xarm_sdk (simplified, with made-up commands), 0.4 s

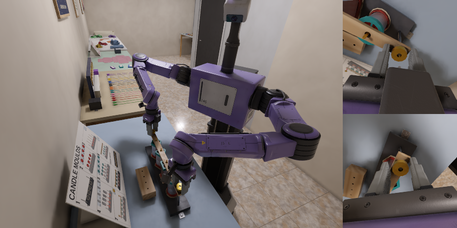R 368 -220 144, 0 0 -100, -99 -16 0, 39. L 535 110 145, 0 0 -100, 13 99 0, 39. Base. Camera 872 341 718, -65 -55 -52, -66 75 3
right.set_servo_cartesian([367.6, -219.9, 144.3, -179.9, 0.1, -81.0])
right.set_gripper_position(353)
left.set_servo_cartesian([535.0, 109.9, 145.3, 179.9, 0.1, 172.6])
left.set_gripper_position(353)
base.move(0.0, 0.0, 0.0)

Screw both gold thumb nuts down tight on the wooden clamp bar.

right.set_servo_cartesian([367.4, -219.4, 144.6, -180.0, 0.2, -22.2])
left.set_servo_cartesian([535.2, 109.8, 146.0, 179.9, 0.1, 227.3])
base.move(-0.2, 0.0, 0.0)
